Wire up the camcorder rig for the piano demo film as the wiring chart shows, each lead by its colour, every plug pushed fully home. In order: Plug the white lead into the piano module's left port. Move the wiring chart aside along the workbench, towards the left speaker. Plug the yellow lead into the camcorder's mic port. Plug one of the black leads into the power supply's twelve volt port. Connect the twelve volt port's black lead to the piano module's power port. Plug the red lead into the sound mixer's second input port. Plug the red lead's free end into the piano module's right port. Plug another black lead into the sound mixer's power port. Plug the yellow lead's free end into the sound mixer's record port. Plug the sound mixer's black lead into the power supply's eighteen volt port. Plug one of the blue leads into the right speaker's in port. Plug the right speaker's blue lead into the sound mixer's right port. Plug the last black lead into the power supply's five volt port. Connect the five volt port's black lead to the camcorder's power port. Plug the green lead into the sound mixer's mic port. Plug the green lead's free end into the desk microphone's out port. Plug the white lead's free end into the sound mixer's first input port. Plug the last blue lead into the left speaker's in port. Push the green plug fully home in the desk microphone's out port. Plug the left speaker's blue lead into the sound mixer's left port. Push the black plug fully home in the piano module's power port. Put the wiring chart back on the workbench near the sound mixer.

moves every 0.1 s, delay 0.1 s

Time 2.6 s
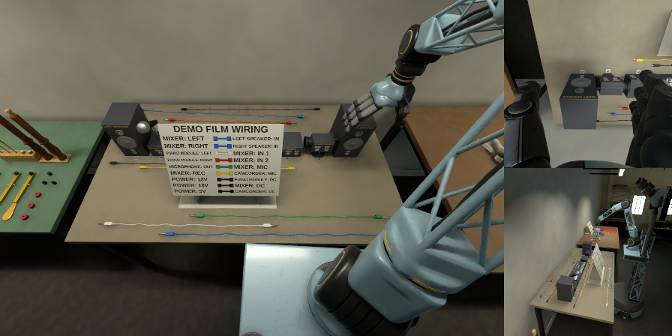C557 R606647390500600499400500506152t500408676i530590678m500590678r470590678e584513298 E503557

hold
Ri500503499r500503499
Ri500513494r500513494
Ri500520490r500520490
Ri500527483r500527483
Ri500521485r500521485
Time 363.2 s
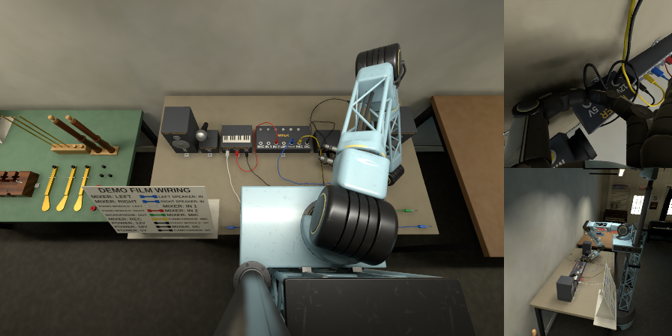C569 R607770366448565555422437501000t500486658i530620661m500510660r470620661e594633380 E500569

R500500510t500519487i500492506m500471478r500492506
R500500511i500492506r500492506
R499501511i500492505r500492505
R499501511i500492505r500492505
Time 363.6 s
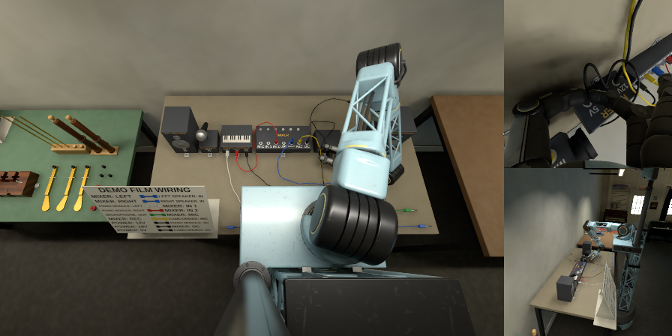C569 R607770367448566555422437501000t500487658i530611668m500510660r470611668e595633380 E500569

Ri500492505r500492505
Ri500492505r500492505
R499501510
R499501505
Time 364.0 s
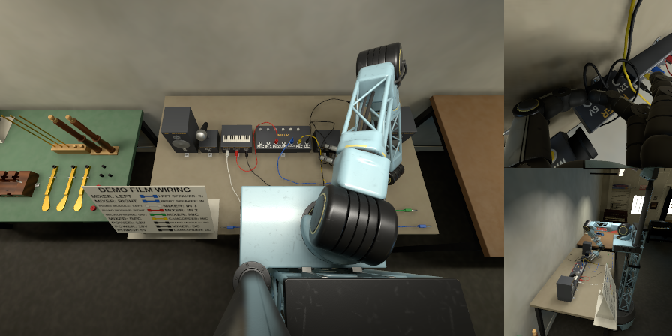C569 R607770367448565555422437501000t500487658i530601674m500510660r470601674e595633380 E500569

R500500500t500519488i500499500m500472479r500499500e497503501
Rt500513491i500506496m500480485r500506496e497503501
R499501500t500501498i500518488m500496495r500518488
Rt500492501i500522485m500508500r500522485
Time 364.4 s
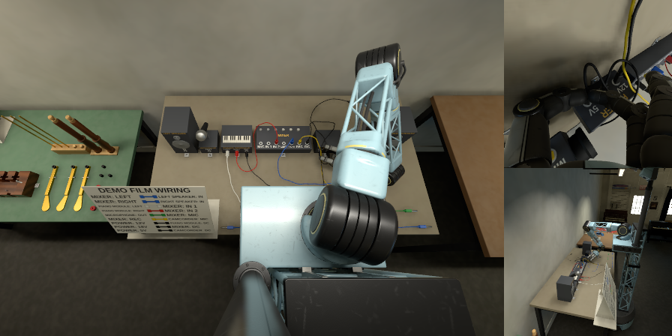C569 R607770366448565555422437501000t500487658i530600674m500510660r470600674e594633380 E500569

Rt500491501i500517487m500511500r500518487
Rt500491501i500510492m500511502r500510492
Rt500491501m500505501
Rt500492501
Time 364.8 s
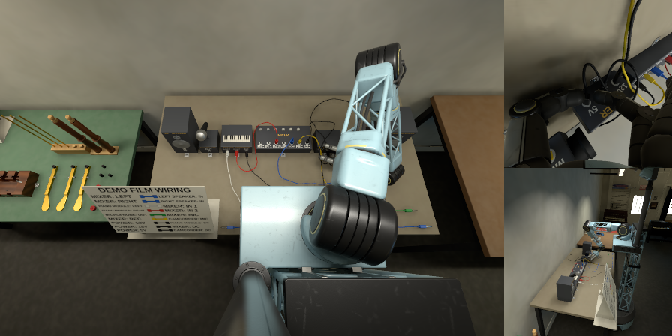C569 R607769366448565555422437501014t500482657i530623658m500520660r470623658e594633380 E500569

hold
Rt500492502
R501502499t500492503
R503499496
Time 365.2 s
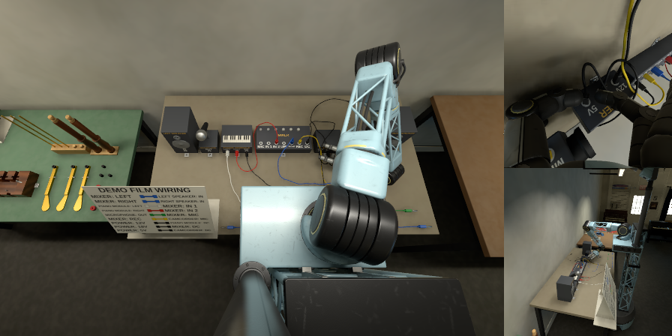C569 R607769366448566555422438501016t500480656i530625657m500520660r470624657e594633380 E500569

R505496492t500492504
R506492487
R507488484
R508485483t500501501e508496497
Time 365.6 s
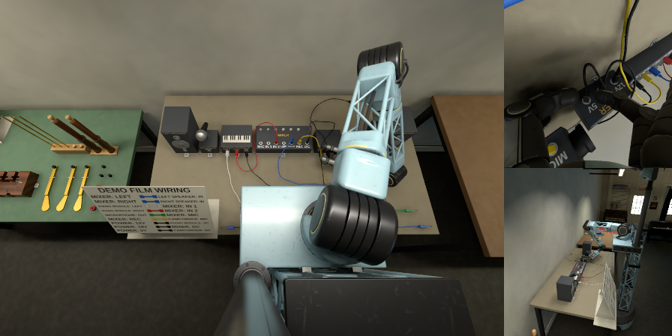C569 R609767362448566555422437501024t500473659i530625657m500520660r470624657e597631379 E500569

R508486484t500502500e506496498
R506489487t500504499
R504492491t500504499
R502496496t500504499
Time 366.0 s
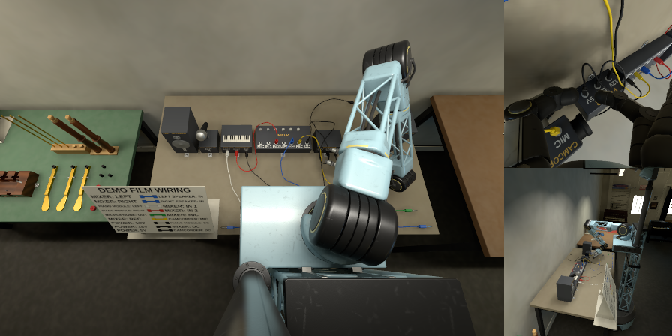C569 R612761356448565555422437501021t500475659i530625657m500520660r470624657e600630378 E500569

R501499499
hold
hold
R500496500t500498500m500502500
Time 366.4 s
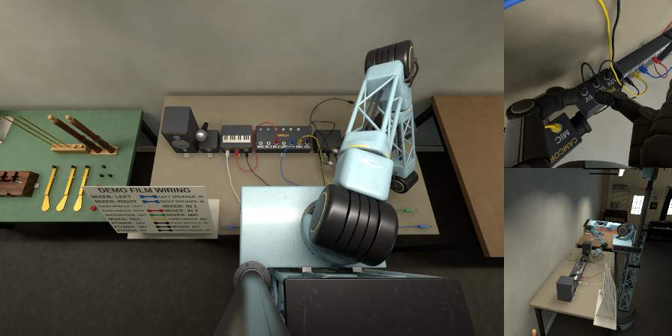C569 R612761355448565555422437501019t500478658i530625657m500520660r470624657e600629378 E500569

R500491500
R501486501500498498500e492489504
R501483502499495496500e485487508
R500482504499492493500e478482510
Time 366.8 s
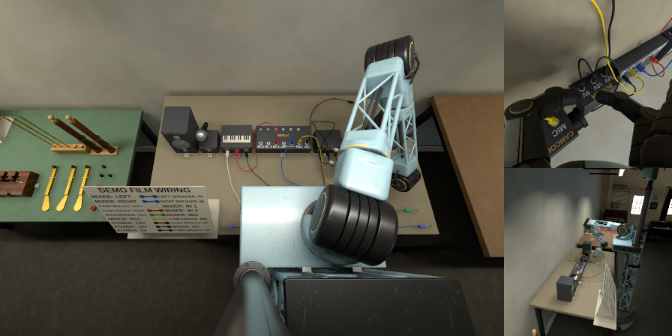C569 R612756356448567553421439499022t500476659i530625657m500522660r470624657e596625379 E500569

R501483504498490491500e474482511
R501486505498487490500e468484511
R502488506498485489500e464488511
R502490506498484489500
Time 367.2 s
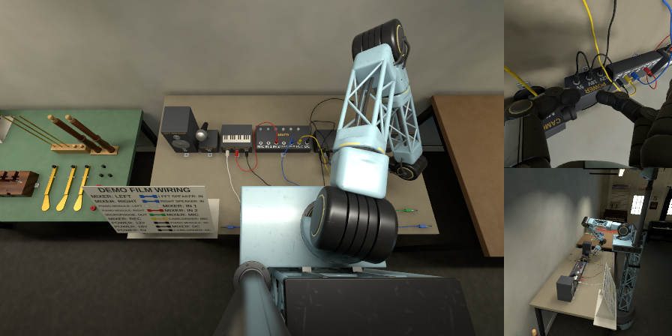C569 R613750357450576542414451484022t500476659i530625657m500522660r470624657e584618384 E500569

R501490506497484490500
R502489507497483491500e465492507
R502490508498483492500e467495506
R502490508498483492500e470496504
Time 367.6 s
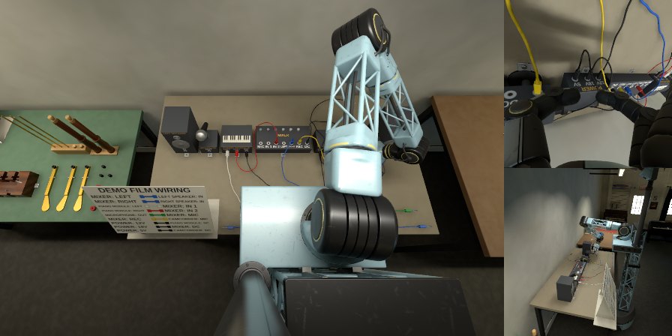C569 R614745360452584527415462464022t500476659i530625657m500522660r470624657e569615387 E500569

R503490508498482493500e470495504
R503490509497482494500e471498503
R503490510497482495500e474499502
R503490509498481495500e478498501
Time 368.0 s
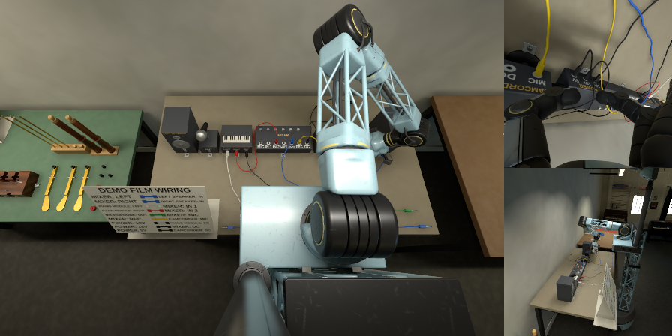C569 R616741363455589511424468443022t500476659i530625657m500522660r470624657e557613388 E500569

R503489509498481496500e478498501
R503490509498481497500e479500501
R503491510498481498500e484502500
R504490510498481498500e484501500
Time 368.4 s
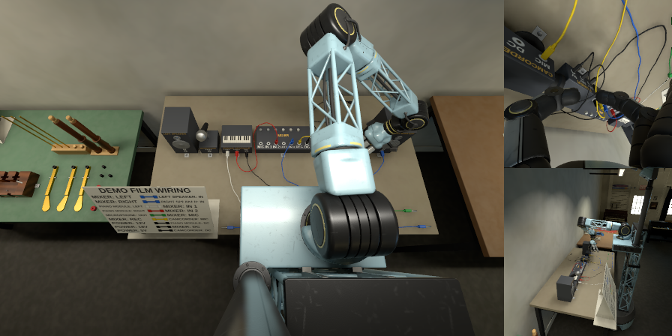C569 R617737367458591496442470424022t500476659i530625657m500522660r470624657e549613388 E500569

R504489509498481499500e485501500
R503489510499481500500e488501500
R503491510499481501500
R504489510499481501500
